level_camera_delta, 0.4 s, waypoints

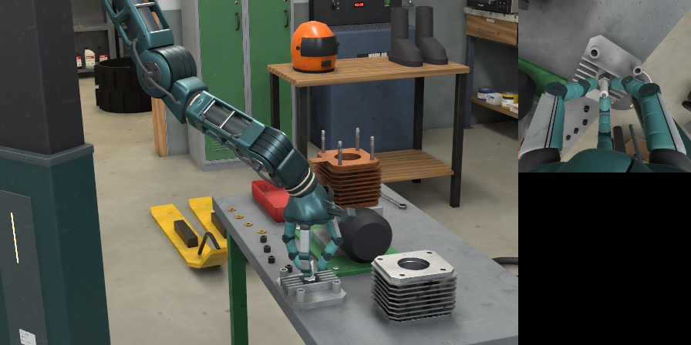R 78 606 1352, 0 100 0, -96 0 -29, 25, tips 0 -22 152, 18 10 152, -18 10 152. Base. Camera 664, -1 30 95, 100 3 0

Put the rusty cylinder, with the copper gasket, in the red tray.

R500490500500499501514t500492501i508505500m492504500 B500500500
